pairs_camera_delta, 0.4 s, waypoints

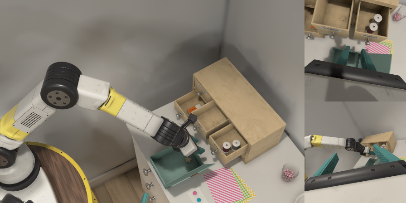R 36 279 1132, 21 -73 65, 92 36 11, 110. L 165 162 1544, 48 27 84, 46 73 -50, 34. Camera 2350, -5 -53 -85

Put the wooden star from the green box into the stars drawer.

R: position x=+0 y=+0 z=+0 rotation rx=+0.0 ry=+0.1 rz=+0.0 | L: position x=-31 y=+34 z=+67 rotation rx=+1.4 ry=+1.9 rz=-0.7 grip=+4
